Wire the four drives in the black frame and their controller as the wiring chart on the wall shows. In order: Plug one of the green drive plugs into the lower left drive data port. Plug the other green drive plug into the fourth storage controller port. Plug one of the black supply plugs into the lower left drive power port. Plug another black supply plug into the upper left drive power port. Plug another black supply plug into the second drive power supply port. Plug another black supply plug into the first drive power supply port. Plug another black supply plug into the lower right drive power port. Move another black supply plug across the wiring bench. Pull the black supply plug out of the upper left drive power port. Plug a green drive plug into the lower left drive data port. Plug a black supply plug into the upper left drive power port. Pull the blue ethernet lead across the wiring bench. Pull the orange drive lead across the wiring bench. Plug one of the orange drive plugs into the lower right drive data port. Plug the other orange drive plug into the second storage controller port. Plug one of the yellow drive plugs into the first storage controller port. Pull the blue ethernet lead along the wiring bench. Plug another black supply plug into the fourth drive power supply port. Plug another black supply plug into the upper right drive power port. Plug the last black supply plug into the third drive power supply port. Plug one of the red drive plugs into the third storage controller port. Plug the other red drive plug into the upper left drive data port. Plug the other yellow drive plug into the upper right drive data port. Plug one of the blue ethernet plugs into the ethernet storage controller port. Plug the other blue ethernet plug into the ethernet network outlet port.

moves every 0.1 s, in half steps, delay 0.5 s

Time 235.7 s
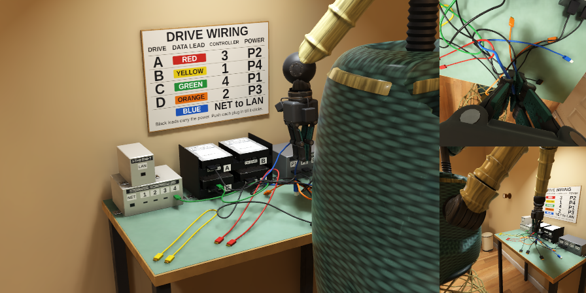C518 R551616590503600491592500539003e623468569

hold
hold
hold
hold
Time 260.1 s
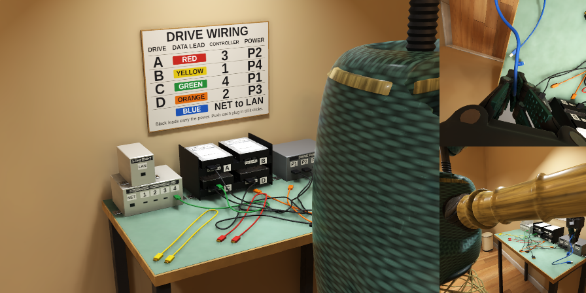C518 R594619635494599513409500458003e706545580

hold
R488494492
R475488484500502500500
R461484475500506500500
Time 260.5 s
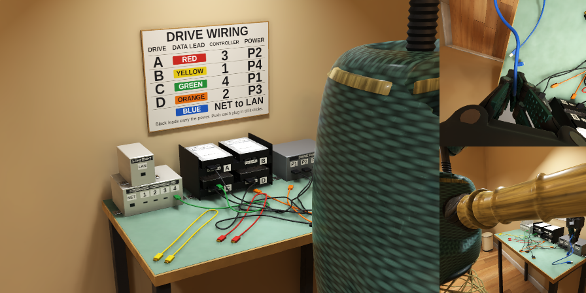C518 R594619635494599513409500458003e706545580

R453484469500508500500
R447492468500510500500
R446498469499512502500
R454504475499510502500e462476521
R465506480500508500500e469486518
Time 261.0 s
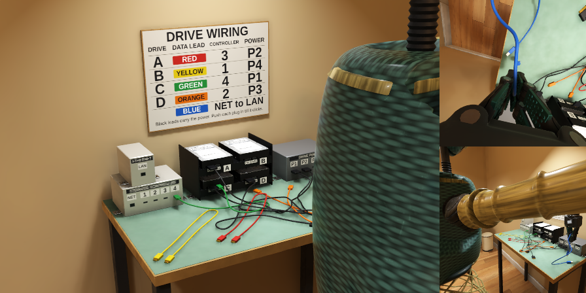C518 R591618633494599513409500459003e705543581

R474506485500506500500
R480504490499504502500
hold
hold
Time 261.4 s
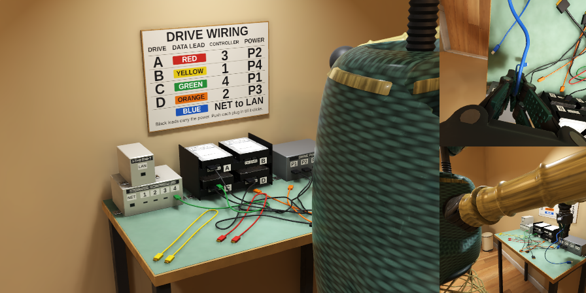C518 R580616627495599513406500467003e696534586

hold
hold
hold
R500512500503500499500
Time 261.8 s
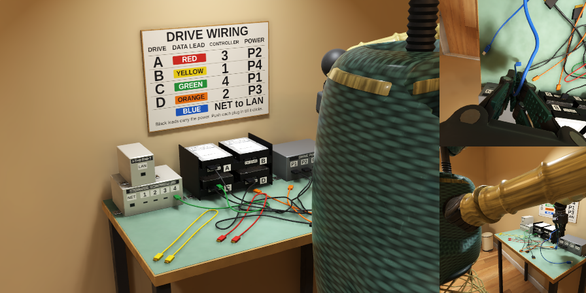C518 R575618624496599513404500470003e691532589

R501528503504500501500
R505542508506500502500
R508552513509500504500
R512556515512500503500e512532503
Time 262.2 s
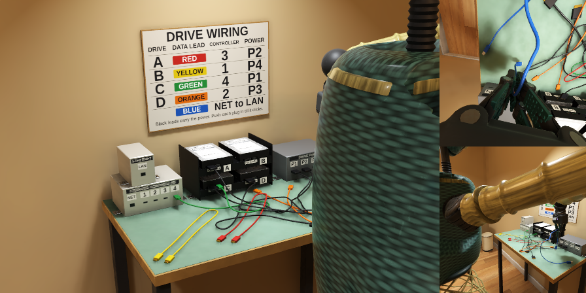C518 R575618624495599513405500470003e691532589

R515554517514500504500e514532500
R517552518514500504500e519528496
R518550516514500504500e517532497
R514544512512500503500
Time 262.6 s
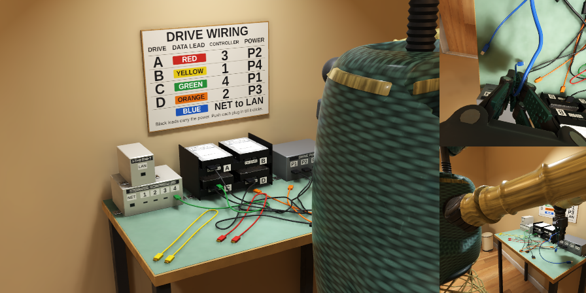C518 R576625625495598517404500470003e690533589

R509536508509500504500
R507526504508500503500
R505518503
R502508501502500501500
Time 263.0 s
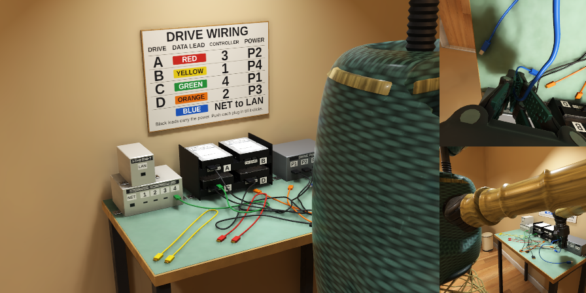C518 R579637629492596526404500470003e693539590

hold
hold
hold
hold
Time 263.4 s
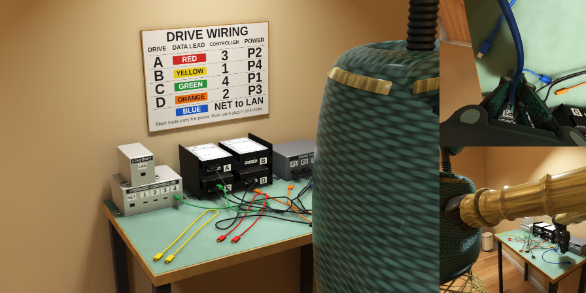C518 R581644631490594532404500470003e695544589

hold
hold
hold
hold
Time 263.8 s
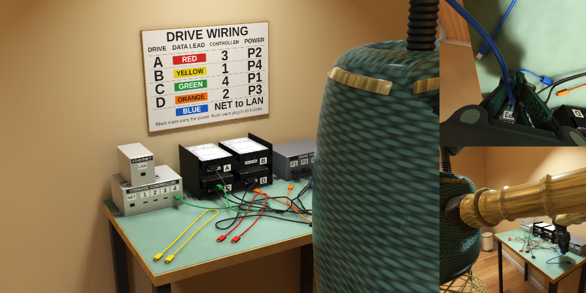C518 R582645631490594532404500470003e696544589

hold
hold
hold
hold
